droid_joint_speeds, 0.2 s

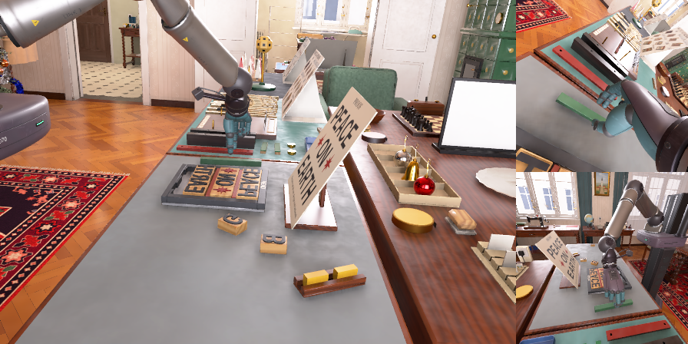R joints -26 66 18 67 31 33 -86, 508 454 54, 0 0 -100, -5 100 0, 32, tips 15 23 124, 24 70 126, 6 70 126, -10 40 66, -21 39 60. Torso joints 727. Base. Camera 624 -710 434, -3 93 -36, 100 5 5

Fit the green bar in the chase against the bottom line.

[0.02, 0.16, 0.03, -0.05, 0.00, -0.10, -0.06, 0.66, 0.000, 0.000, 0.000, 0.000, 0.000, 0.000, 0.000, 0.000, 0.000, 0.000, 0.000, 0.000, 0.000, 0.000, 0.000, 0.000, 0.000, 0.000, 0.00]
